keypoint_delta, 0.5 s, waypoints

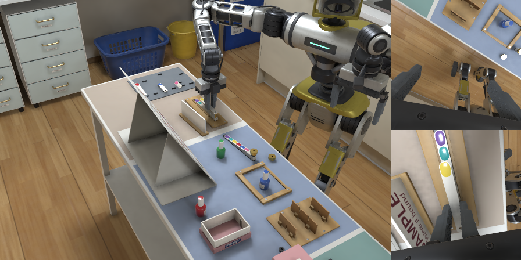R 51 901 1342, 0 100 0, 87 0 49, 15. L 427 648 933, 0 100 0, -73 0 68, 110. Base. Camera 950, 0 61 80, 100 1 0

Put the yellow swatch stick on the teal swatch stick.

R501515500513499509487499494 L500500500 B499500500
